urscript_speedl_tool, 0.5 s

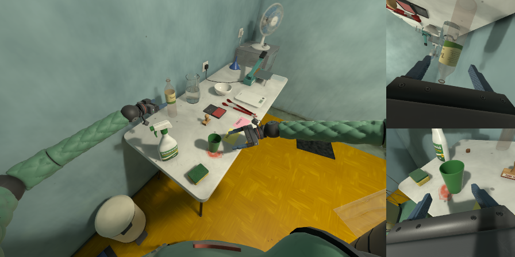R 215 616 497, -92 40 -2, -5 -6 100, 92. L -209 530 723, 53 27 80, -85 10 52, 88. Camera 710, 0 72 69, 100 0 0

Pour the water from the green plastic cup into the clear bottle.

speedl(in_tool([-0.022, -0.003, 0.028, -0.12, 0.10, 0.16]), a=5) # right
rq_move(42) # right
speedl(in_tool([0.018, -0.001, 0.040, -0.05, 0.14, 0.16]), a=5) # left
rq_move(51) # left
